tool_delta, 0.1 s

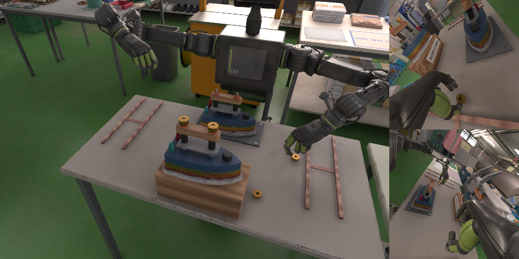R -169 414 835, 20 98 -4, 76 -18 -62, 20, tips 16 22 106, 17 71 107, 6 44 74, -10 41 66, -22 39 59. L 365 622 631, 0 100 0, 99 0 12, 38, tips 16 -22 124, 24 -75 125, 6 -75 125, -10 -40 65, -21 -39 59. Base. Camera 667, 0 64 77, 100 0 0

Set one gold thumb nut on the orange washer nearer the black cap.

R500500500500500500501t500500500i500500500m500500499r500500500l500500500 L500500518501499499504t500504500i500500500m500500500r500500501l500500501 B500500500
